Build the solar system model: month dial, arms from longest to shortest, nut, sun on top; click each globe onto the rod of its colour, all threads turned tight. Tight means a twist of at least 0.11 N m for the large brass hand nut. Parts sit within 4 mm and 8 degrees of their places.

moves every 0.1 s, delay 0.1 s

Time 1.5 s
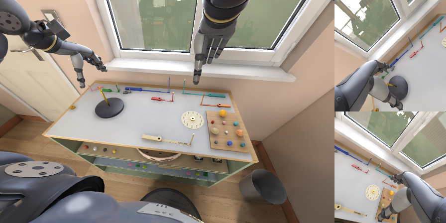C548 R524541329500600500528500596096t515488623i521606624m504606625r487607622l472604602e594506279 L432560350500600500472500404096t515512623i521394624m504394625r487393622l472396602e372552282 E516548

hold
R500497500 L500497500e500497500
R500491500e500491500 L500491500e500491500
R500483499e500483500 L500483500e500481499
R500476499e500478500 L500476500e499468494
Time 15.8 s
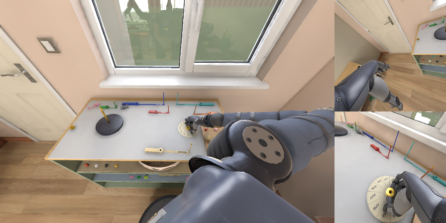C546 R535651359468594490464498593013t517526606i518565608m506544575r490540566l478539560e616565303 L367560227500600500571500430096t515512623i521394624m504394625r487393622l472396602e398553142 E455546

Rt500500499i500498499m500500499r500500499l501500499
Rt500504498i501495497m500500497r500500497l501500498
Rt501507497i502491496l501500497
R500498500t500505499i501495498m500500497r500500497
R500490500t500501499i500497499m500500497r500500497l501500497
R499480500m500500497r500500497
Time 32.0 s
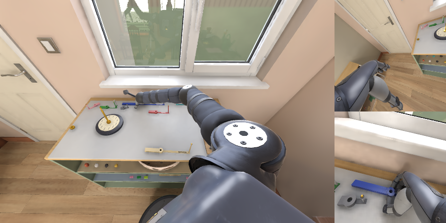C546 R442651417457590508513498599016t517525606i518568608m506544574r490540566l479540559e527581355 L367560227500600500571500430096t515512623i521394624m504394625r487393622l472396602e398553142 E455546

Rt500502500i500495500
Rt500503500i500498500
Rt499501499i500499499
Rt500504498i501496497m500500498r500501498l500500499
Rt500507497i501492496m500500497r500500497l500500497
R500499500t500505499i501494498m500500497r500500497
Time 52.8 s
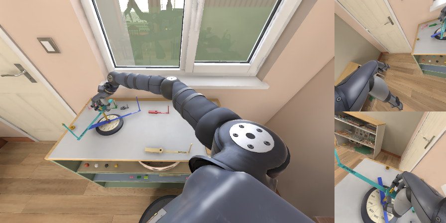C546 R407621367495595469401498510012t518528607i518564608m506545563r490543556l478542551e506569352 L367560227500600500571500430096t515512623i521394624m504394625r487393622l472396602e398554142 E455546

R500527500
R500529500
R500528500
R500523500
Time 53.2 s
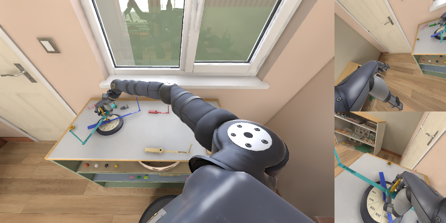C546 R407632367495595469401498510012t518528607i518564608m506545563r490543556l478542551e505574350 L367560227500600500571500430096t515512623i521394624m504394625r487393622l472396602e398553142 E455546

R500517500
R500511500
R500507499t499507497i501492497
R500505500t500502499i501497499
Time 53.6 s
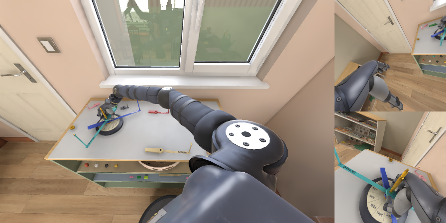C546 R407639367495595469401498510012t518528607i518564608m506545563r490543556l478542551e503578348 L367560227500600500571500430096t515512623i521394624m504394625r487393622l472396602e398553142 E455546

Rt500499500i500501500
Rt500497500i500502500
Rt499496501i499503500
Rt499495501i499504500
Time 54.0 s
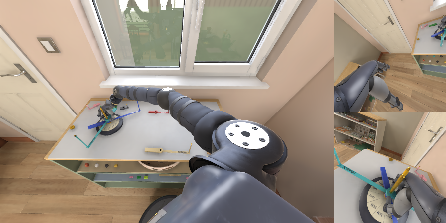C546 R406640367495595469401498510015t518526607i518566609m506545563r490543556l478542551e503579348 L367560227500600500571500430096t515512623i521394624m504394625r487393622l472396602e398553142 E455546

Rt499495499i499507499m500499505r500498504l500498504
Rt500497499m500498507r500499504l500499503
Rt500499499i500503499m500498508r500498507l501498506
Rm500500506r500500504l501499502
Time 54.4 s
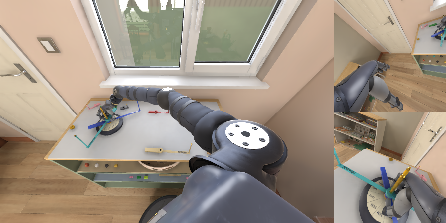C546 R406640367495595469401498510022t517521607i517572608m506543569r490542559l478541554e503579348 L367560227500600500571500430096t515512623i521394624m504394625r487393622l472396602e398553142 E455546

Rm500501504r500500504l500500502
Rr500500502l500500502
Rr500500502
Rm500500501r500500502
Rl501500502
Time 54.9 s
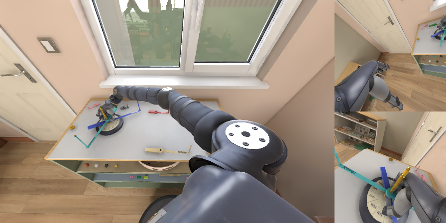C546 R406640367495595469401498510022t517521607i517572607m506544574r490541565l478539558e503579348 L367560227500600500571500430096t515512623i521394624m504394625r487393622l472396602e398553142 E455546

R500499500r500499501
R501491504
R503483510
R510478520
R519479523500499500500
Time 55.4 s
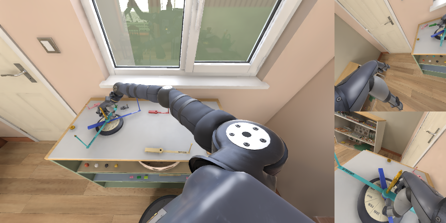C546 R407636370495595469401498510022t517521607i517572607m506544574r490540566l479539559e503577348 L367560227500600500571500430096t515512623i521394624m504394625r487393622l472396602e398553142 E455546

R533488509500496500500e532492516
R543498490500491500500
R545502480500486500500
R541503477500483500500
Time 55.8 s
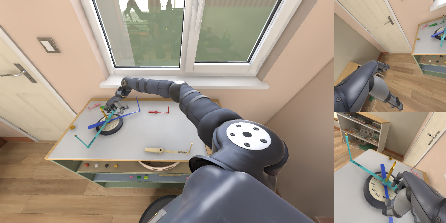C546 R422632371498595469400498501022t517521607i517572607m506544574r490540566l479539559e515575354 L367560227500600500571500430096t515512623i521394624m504394625r487393622l472396602e398554142 E455546

R538504477499481500500
R537504476499480500500e527502503
R537505476499480500500e524500503
R537505476499480499500
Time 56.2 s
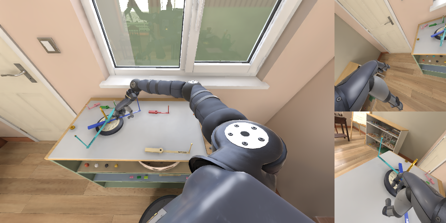C546 R441633360507595470405498470022t517521607i517572607m506544574r490540566l479539559e533576357 L367560227500600500571500430096t515512623i521394624m504394625r487393622l472396602e398553142 E455546

R537504475500481499500
R536503474500481500500
R536504474499480500500
R535504474499480500500e518499499
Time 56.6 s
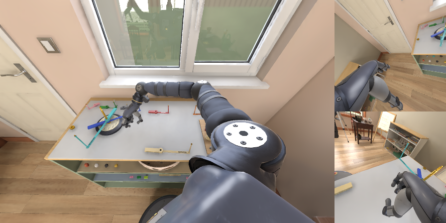C546 R455634351514595473415498447022t517521607i517572607m506544574r490540566l479539559e540576357 L367560227500600500571500430096t515512623i521394624m504394625r487393622l472396602e398552141 E455546

R535503474500481499500e518497499
R535503473500481499500e517497499
R534503472499481500500e517499498
R534503471499481500500e516499498
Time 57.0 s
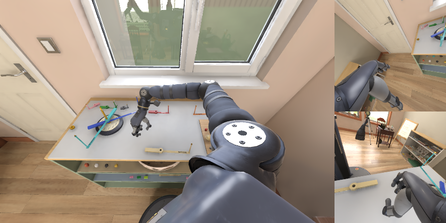C546 R473636338522595479436498423022t517521607i517572607m506544574r490540566l479539559e551576356 L367560227500600500571500430096t515512623i521394624m504394625r487393622l472396602e398553142 E455546

R535505470500482499500e517499497
R535507470500484499500e516498497
R534513471499489500500
R530518475499495500500
